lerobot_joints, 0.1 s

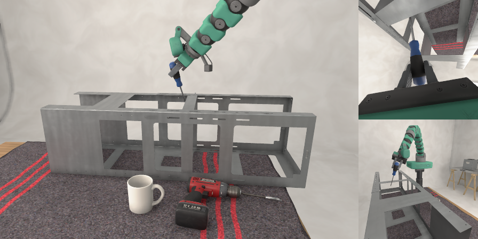R joints 40 17 -1 20 -36 -1 9, 669 -502 1119, 61 -47 -64, 30 88 -36, 29. Torso joints 478. Camera 520 536 1257, 12 -95 -30, -99 -12 0
{"j1.pos": 39.7, "j2.pos": 17.0, "j3.pos": -1.3, "j4.pos": 20.0, "j5.pos": -36.2, "j6.pos": -0.6, "j7.pos": 9.3, "grip.pos": 26, "t1.pos": 478.2}

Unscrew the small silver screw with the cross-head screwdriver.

{"j1.pos": 31.3, "j2.pos": 17.0, "j3.pos": 6.4, "j4.pos": 19.3, "j5.pos": -41.7, "j6.pos": 1.6, "j7.pos": 3.0, "grip.pos": 22, "t1.pos": 478.2}
